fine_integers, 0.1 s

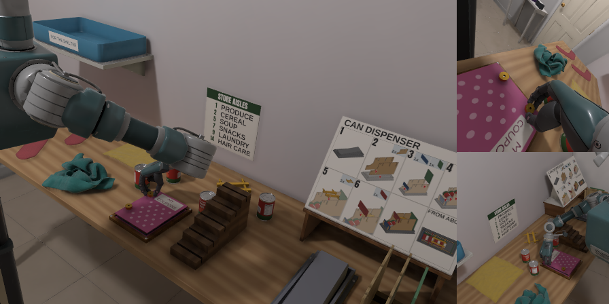R 426 17 44, 0 -2 -100, -51 86 -1, 14, tips 15 34 123, 23 65 125, 6 61 125, -10 40 62, -21 40 56. Base. Camera -227 -974 861, 63 62 -47, 73 -68 10
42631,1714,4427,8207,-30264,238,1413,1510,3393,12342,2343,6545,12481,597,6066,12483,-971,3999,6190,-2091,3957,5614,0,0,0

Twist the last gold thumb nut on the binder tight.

42410,1524,4298,1762,-31309,120,0,1839,5918,11336,2144,5343,12144,553,4794,11893,-971,4000,5896,-2044,4014,5416,-7,-3,0
